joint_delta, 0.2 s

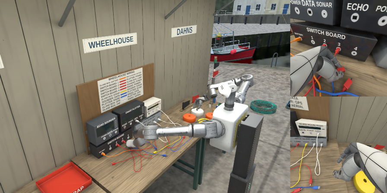R joints 116 110 -124 131 -117 41 -90, 486 -356 251, 18 38 -91, 90 -43 0, 16, tips 15 28 134, 16 73 135, 7 47 80, -11 44 71. L joints 73 52 -100 71 -152 21 -40, 796 275 17, 36 -53 -77, -82 -57 0, 2, tips 16 -37 134, 18 -62 135, 7 -47 77, -11 -44 69. Torso joints 783. Base. Camera -369 1377 1168, 61 -69 -38, -75 -66 -3

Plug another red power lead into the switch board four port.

R500501500501500500500499t500499500i500500500m500500500r500500499 L514511493515514503494498t502483494i503518493m500500497r500500497 B500500500
